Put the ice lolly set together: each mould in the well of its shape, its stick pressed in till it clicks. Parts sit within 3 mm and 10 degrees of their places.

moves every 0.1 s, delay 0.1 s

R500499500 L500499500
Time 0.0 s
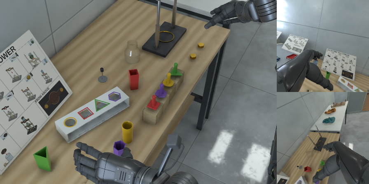C546 R558668495423562515535521591096t515488623i521606624m504606625r487607622l472604602e648637508 L477676373465552578592535517096t515512623i521394624m504394625r487393622l472396602e527730303

R501496500e504493496 L501495500
R502488499e511480488 L502487499e502489499
R503478499500500501500e516465481 L503477499500500501500e505479498
R503471498e516457478 L502471498e506473499
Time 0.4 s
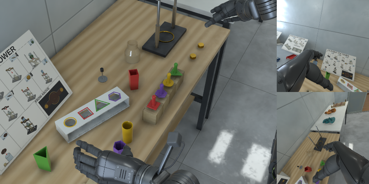C546 R558664495423562515535522591096t515488623i521606624m504606625r487607622l472604602e651631504 L477672373465551578592536517096t515512623i521394624m504394625r487393622l472396602e527726302

R502468499e514455479 L501468499e504470500
R500471500e510458481 L500471500e504472501
R499475501e507462485 L499476501e505475501
R498479501e504464487 L498480501e507479501
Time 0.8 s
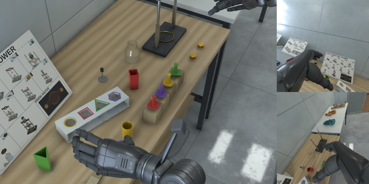C546 R558653494423562515535522591096t515488623i521606624m504606625r487607622l472604602e656615497 L477661372465551578592536517096t515512623i521394624m504394625r487393622l472396602e529715303

R498484501e502465488 L498486502500500499500e510483501
R498492501500500499500e500474490 L498493501e508491501
R499499501
L499501500
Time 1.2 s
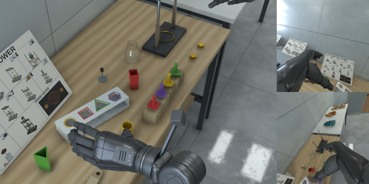C546 R558649494423562515535521591096t515488623i521606624m504606625r487607622l472604602e656605494 L477658373465552578592535517096t515512623i521394624m504394625r487393622l472396602e532711303

hold
hold
hold
hold
Li501500500r500508501l500501501
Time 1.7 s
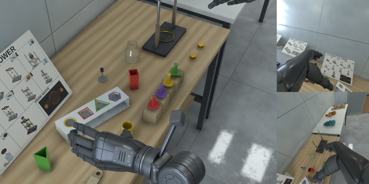C546 R558649495423562515535521591096t515488623i521606624m504606625r487607622l472604602e656606494 L477658373465552578592535517096t515512623i521394624m504394625r487393622l472396602e531711303

Li502500500m501500500r500538496l502520507
Lm502500500r502563471l505552499
Li502500500r502555450l507563472
Lr502529450l505544452
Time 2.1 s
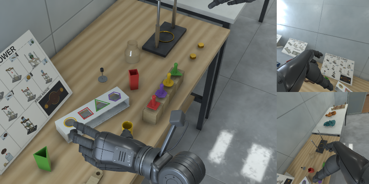C546 R558649495423562515535521591096t515488623i521606624m504606625r487607622l472604602e656606494 L477658373465552578592535517096t515512623i523395624m506394625r489454596l476446602e531711303

Lr501506474l502515459
Ll500500480
Lr501500498
L500503503498501501500t500495501i500508501m500506500r500500496l501500498
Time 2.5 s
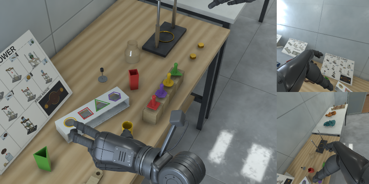C546 R558649495423562515535521591096t515488623i521606624m504606625r487607622l472604602e656606494 L477658373465552578592536517096t515512623i524395624m506394625r490460570l478461561e531711303

L500509508495504503500t500489501i500514501m500511500
L501516514490507505500t500489501i500514501m500512500
L502521518487510506500t500487500i500511500m500512500
L502525520485511507500t500488500i500510500m500512500
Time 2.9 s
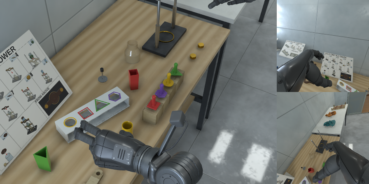C546 R558649495423562515535521591096t515488623i521606624m504606625r487607622l472604602e656606494 L477663377468558575591542506077t515500624i524410626m506407625r490460566l479461560e533711302

L502527522484511508500t500489500i500504500m500511500
L502527523484511508500t500494500i500504500m500505500
L503527523484512508500t500499500i500501500m501500500
L502527522484512508500t500493500i500505500m500502500r500499499l500500499
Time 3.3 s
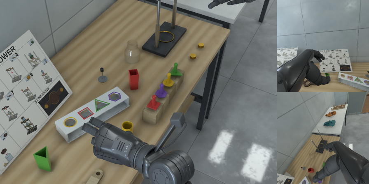C546 R558649495423562515535521591096t515488623i521606624m504606625r487607622l472604602e656606494 L478674385472570566585550484059t515490624i524416626m506416625r490460566l479461560e534712301

L502527522484512508500t500498500i500501500m500502500r500499500l500499500
L503527523484512508500t500495500i500502500m500503500l500500499
L503527523484512508500t500502500i500499500m500501500l500500501
L503527523484512508500
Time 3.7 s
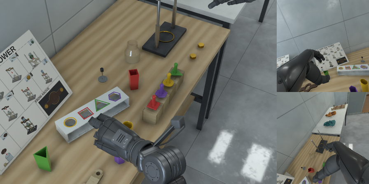C546 R558649495423562515535521591096t515488623i521606624m504606625r487607622l472604602e656606494 L479685393474580554575552460053t515486624i524418626m506418625r490459566l479461559e532711301

L503527523484512508500
L503528523484512508500
L503527523484512508500
L503527523484511508500
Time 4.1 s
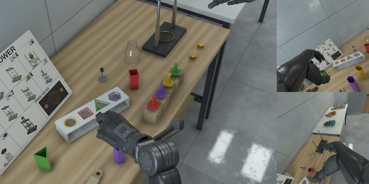C546 R558649495423562515535521591096t515488623i521606624m504606625r487607622l472604602e656606494 L480696401472587541562549438056t515488624i524418626m506418625r490459566l478461560e530710305

L504527523484512508500
L504528523484512508500
L504528523484512508500
L503528523484511508500
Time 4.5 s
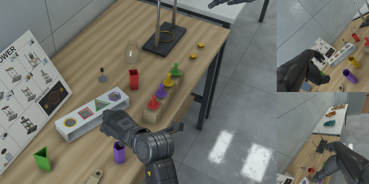C546 R558649495423562515535521591096t515488623i521606624m504606625r487607622l472604602e656606494 L482707409468591526546539421056t515488624i524418626m506418625r490459566l478461560e526709311

L504528523484512508500
L504530522484512508500
L504532521485511508500
L503534517487509506500
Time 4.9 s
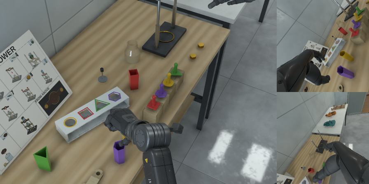C546 R558649495423563515535521591096t515488623i521606624m504606625r487607622l472604602e656605494 L483718417461591512530525408056t515488624i524418626m506418625r490459566l478461560e523710318

L502533511492506504500
L501525505496503502500
L501514501
hold
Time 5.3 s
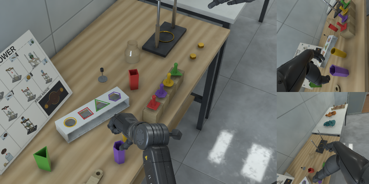C546 R558649495423563515535522591096t515488623i521606624m504606625r487607622l472604602e656606494 L483728420458591508524519405056t515488624i524418626m506418625r490459566l478461560e524712321

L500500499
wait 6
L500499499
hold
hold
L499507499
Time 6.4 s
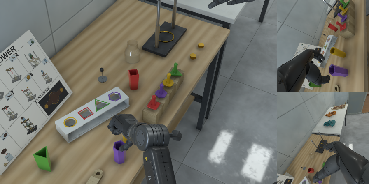C546 R558649495423562515535522591096t515488623i521606624m504606625r487607622l472604602e656606494 L483728420458591508524519405056t515488624i524418626m506418625r490459566l478461560e524712321

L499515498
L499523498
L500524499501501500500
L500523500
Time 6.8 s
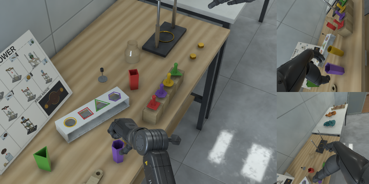C546 R558649495423563515535522591096t515488623i521606624m504606625r487607622l472604602e656606494 L483735420459591508523519405056t515488624i524418626m506418625r490459566l478461560e527715319

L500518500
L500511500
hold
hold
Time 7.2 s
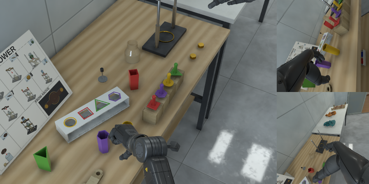C546 R558649495423562515535522591096t515488623i521606624m504606625r487607622l472604602e656606494 L483740420459591509523520405056t515488624i524418626m506418625r490459566l478461560e528717319

hold
L500488499
L499477500
L491467506
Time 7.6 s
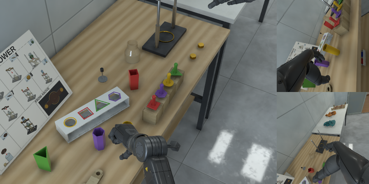C546 R558649495423562515535522591096t515488623i521606624m504606625r487607622l472604602e656606494 L483737420458591509523520405056t515488624i524418626m506418625r490459566l478461560e527715319

L482467514500501500500
L472477521500503500500
L468489525500504500500
L469498523500503500500
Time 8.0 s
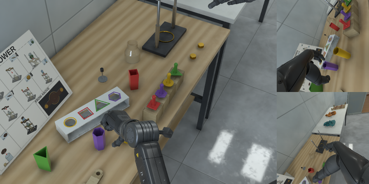C546 R558649495423562515535522591096t515488623i521606624m504606625r487607622l472604602e656606494 L474728426459591510520519404056t515489624i524418626m506418625r490459566l478461560e521710327

L475499519500502500500
L486499511
L495499504
hold
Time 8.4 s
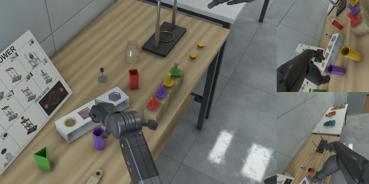C546 R558649495423563515535522591096t515488623i521606624m504606625r487607622l472604602e656606494 L468728432459591510518519404056t515489624i524418626m506418625r490459566l478461560e519708334

hold
hold
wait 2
L496504502500501500500
L493509504
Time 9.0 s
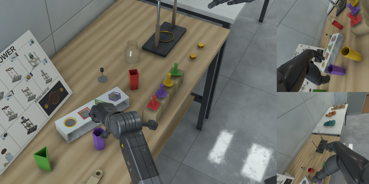C546 R558649495423563515535522591096t515488623i521606624m504606625r487607622l472604602e656606494 L468728432459591510518519404056t515489624i524418626m506418625r490459566l478461560e519708334

L493515504
L496518503500501500500
L498520501
L500519500
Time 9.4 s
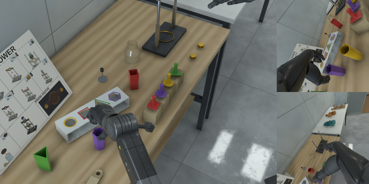C546 R558649495423563515535522591096t515488623i521606624m504606625r487607622l472604602e656606494 L465734433459591511517519403056t515489624i524418626m506418625r490459566l478461560e520709336

L500516499
L500512499
L500507499
hold
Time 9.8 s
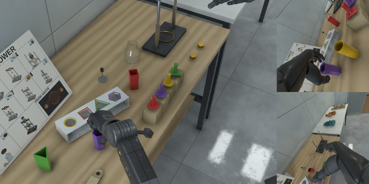C546 R558649495423563515535522591096t515488623i521606624m504606625r487607622l472604602e656606494 L465740433459591511517519403056t515489624i524418626m506418625r490459566l478461560e521711336

hold
hold
L500500499t500497500i500502500m500503500
Lt500491500i500508500m500508500
L500501499t500488500i500512500m500512500
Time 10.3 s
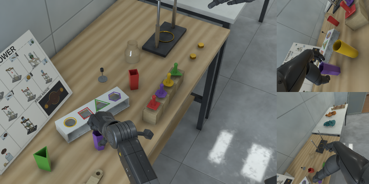C546 R558649495423563515535522591096t515488623i521606624m504606625r487607622l472604602e656606494 L465741433459591511517519403050t515486624i524420626m506421625r490459566l478461560e521711336

Lt500489500i500512500m500512500
Lt500490500i500511500m500511500
Lt500501500i500502500m500501500
Lt501494499i499503499m500502499r500500499l501500499
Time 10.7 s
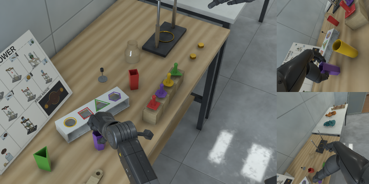C546 R558649495423562515535522591096t515488623i521606624m504606625r487607622l472604602e656606494 L465741433459591511517519403034t515479625i524431626m506430626r490459566l478461560e521712336

Lt501487496i499505498m500504497r500500497l501500497
Lt502481496i499507498m500507497
L500498500t502483496i499508498r500500497
L500494500t502483496i499510498m500509498r500500497l501500497
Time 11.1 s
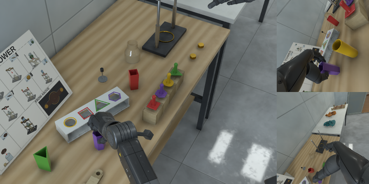C546 R558649495423563515535522591096t515488623i521606624m504606625r487607622l472604602e656606494 L465741433459591511517519403032t515477624i524430625m506430625r490459563l479461557e521712336

L500488500
L501481499t501483496r500500497
L501477499m499509497r500500497l500500498
L500476499
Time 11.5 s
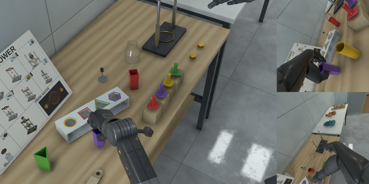C546 R558649495423563515535522591096t515488623i521606624m504606625r487607622l472604602e656606494 L465736434459591511517519403032t515478624i524431626m507431625r490460560l479461554e520710336

L500478499i499509498r500499497l500500498
L500485499
hold
Lt501482496r500499498l500499499
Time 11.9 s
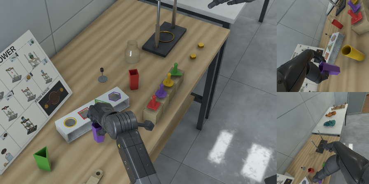C546 R558649495423563515535522591096t515488623i521606624m504606625r487607622l472604602e656606494 L465730434459591511517519403032t515478624i524431626m506431625r490459557l479461552e519707336

hold
hold
L499494498500495500500r499498499l500499499
L498489497500490500500
L497483496499485500500
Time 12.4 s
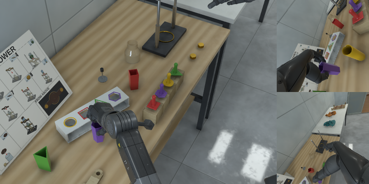C546 R558649495423563515535522591096t515488623i521606624m504606625r487607622l472604602e656606494 L465728433459591508522519404032t515478624i524431626m506431625r490457556l478459551e519707336

L496480496499482499500
L495478495499479499500
L494477494499478500500
L495478494499479500500
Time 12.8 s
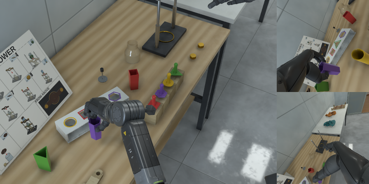C546 R558649495423563515535522591096t515488623i521606624m504606625r487607622l472604602e656606494 L463721431459591497546518413032t515478624i524431626m506431625r490457556l478459551e518706341

L495479495499480500500
L496483496499484500500
L496486496499487500500
L498491497499492500500
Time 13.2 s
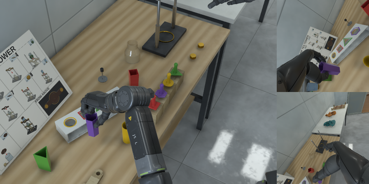C546 R558649495423563515535522591096t515488623i521606624m504606625r487607622l472604602e656606494 L461714429461591487564517425032t515478624i524431626m506431625r490457556l478459551e517703347

hold
hold
hold
B500499499
B502492496
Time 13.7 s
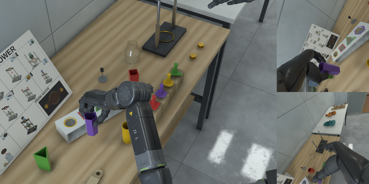C546 R558649495423563515535522591096t515488623i521606624m504606625r487607622l472604602e656606494 L461714429462591485567516427032t515478624i524431626m506431625r490457556l478459551e516703349

B504480488
B507465480
B509454473
B511447470
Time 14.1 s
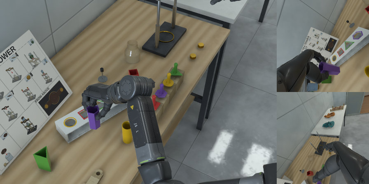C546 R563649505424563518539521590096t515488623i521606624m504606625r487607622l472604602e664606504 L464714443461591487563517425032t515478624i524431626m506431625r490457556l478459551e517703366

B511447470
B510453473
B507463479
B505476486
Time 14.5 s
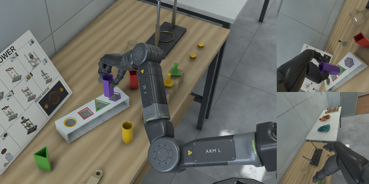C546 R578650533426563524546522586096t515488623i521606624m504606625r487607622l472604602e676605519 L474714478460591489557516419032t515478624i524431626m506431625r490457556l478459551e520703393

hold
hold
hold
hold
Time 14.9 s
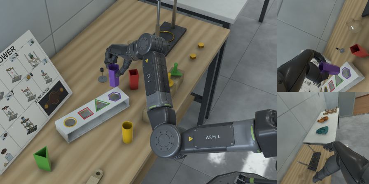C546 R581649535426563525547521586096t515488623i521606624m504606625r487607622l472604602e678605521 L476714483460591491556516419032t515478624i524431626m506431625r490457556l478459551e520703396

hold
hold
hold
hold
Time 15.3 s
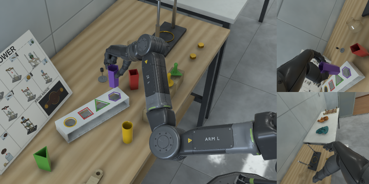C546 R581649536426563525547522585096t515488623i521606624m504606625r487607622l472604602e678606521 L476714484460591490556516419032t515478624i524431626m506431625r490457556l478459551e520703396

hold
L500511496
L500523496
L500531496
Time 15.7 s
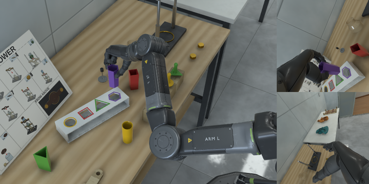C546 R581649536426563525547522585096t515488623i521606624m504606625r487607622l472604602e678606521 L476716483460591491556516419032t515478624i524431626m506431625r490457556l478459551e521705395

L500527498
L500517498
L500507499
hold
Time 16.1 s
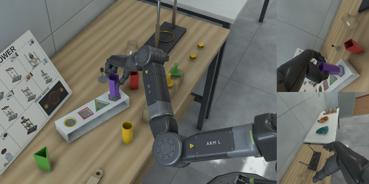C546 R581649536426563525547522585096t515488623i521606624m504606625r487607622l472604602e678606521 L476725483460591491556516419032t515478624i524431626m506431625r490457556l478459551e523708394

hold
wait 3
L500504499
L500509499500499499500
L500512499
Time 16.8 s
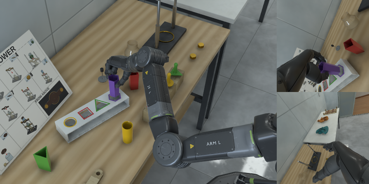C546 R581649536426563525547522585096t515488623i521606624m504606625r487607622l472604602e678606521 L476726483460591491556516419032t515478624i524431626m506431625r490457556l478459551e523709394

L500512499
L500515499
L500520499
L500523499
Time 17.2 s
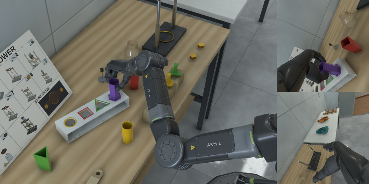C546 R581649536426563525547522585096t515488623i521606624m504606625r487607622l472604602e678606521 L476732483461591490557516419032t515478624i524431626m506431625r490457556l478459551e525711393

L501522499
L501516499
L500510499
hold
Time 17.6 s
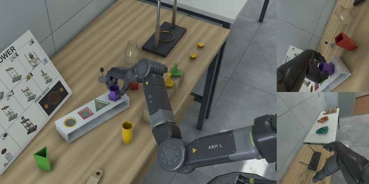C546 R581649536426563525547522585096t515488623i521606624m504606625r487607622l472604602e678606521 L476739483461591490557515419032t515478624i524431626m506431625r490457556l478459551e526714392

hold
hold
L500501499t500491498i500504499m500504499
Lt499500500i500501500m500501500
Lt500501500i500499500m500499500
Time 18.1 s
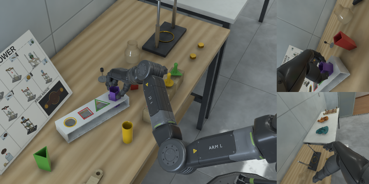C546 R581649536426562525547522585096t515488623i521606624m504606625r487607622l472604602e678606521 L476740483461591490557516419032t515478624i524431625m506431625r490457556l478459551e527714392

L500500499t500501500i500498500m500498500
L500494499t501501500i500497500m500497500
L500487499t501502500i500497500m500497500
L499482499t501508500i500491500m500492500r500502504l500500502
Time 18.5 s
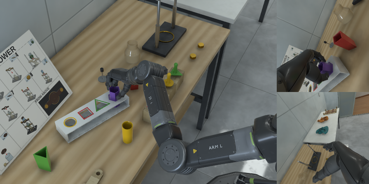C546 R581649536426563525547522585096t515488623i521606624m504606625r487607622l472604602e678606521 L476739483461591490557515419037t515480624i524428626m506428625r490457556l478459551e526714393

L498481498501499500500t500508500i500490500m500491500r500501503l500501503
L494478492502497500500r500502507l501502506
L489475484504494501500i500497500r500500504l501501504e492493489
L479475472508490502500r500500504e493495479
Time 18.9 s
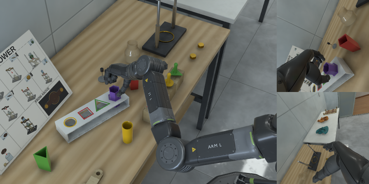C546 R581649536426563525547522585096t515488623i521606624m504606625r487607622l472604602e678606521 L475732481461592491558517421054t515488624i524418626m506419625r490459561l478461555e524711391

L472479462511486503500r500500502l500500502
L467483456512483503500r500500502
L466486454512482502500l500500502
L465488454511482502500r500500502
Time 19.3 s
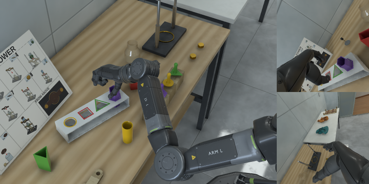C546 R581649536426562525547522585096t515488623i521606624m504606625r487607622l472604602e678605521 L465724468459591496571529436055t515489624i524418626m506419625r490458564l478461558e523712381

L465492454510482502500l501500501
L464495453509481502500r500501501l501500501
L464498453509480501500e500499482
L464499453508480500500r500501501
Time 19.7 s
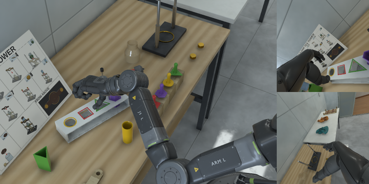C546 R581649536426563525547522586096t515488623i521606624m504606625r487607622l472604602e678605521 L451722451458591498583537459055t515489624i524418626m506419625r490459565l479461559e524713373

L464499453508480499500
L464499454507480498500
L465499456506480496500
L466499458506481494500
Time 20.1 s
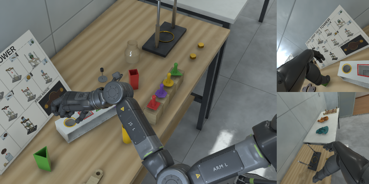C546 R581649536426563525547521586096t515488623i521606624m504606625r487607622l472604602e678606521 L438722433461592497591539485055t515489624i524418626m506419625r490460566l479461559e523711371

L466498459506481492500
L468501460505482491500
L471504463505483491500
L479514474503488494500
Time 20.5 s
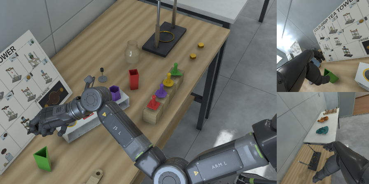C546 R581649536426562525547521586096t515488623i521606624m504606625r487607622l472604602e678605521 L425722418472596495595528511055t515489624i524418626m506418625r490460566l479461559e519706374

L488520485502493497500
L496518495
L500508498
hold
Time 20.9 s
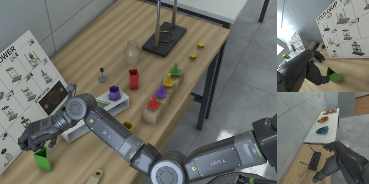C546 R581649536426563525547521586096t515488623i521606624m504606625r487607622l472604602e678605521 L421729413477597496595524520055t515489624i524418626m506418625r490460566l479461559e519705375

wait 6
L501498500
hold
hold
hold
